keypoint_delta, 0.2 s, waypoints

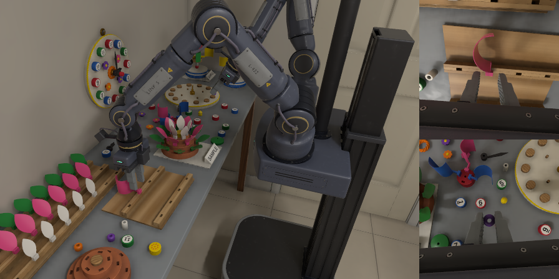R 40 536 1236, -54 84 10, 19 1 98, 18. L -185 616 744, 6 100 -2, 35 0 94, 29. Base. Camera 680, 2 53 85, 100 -4 0

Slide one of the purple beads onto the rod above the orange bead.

R508484535508501538507500502 L500500500 B500500500
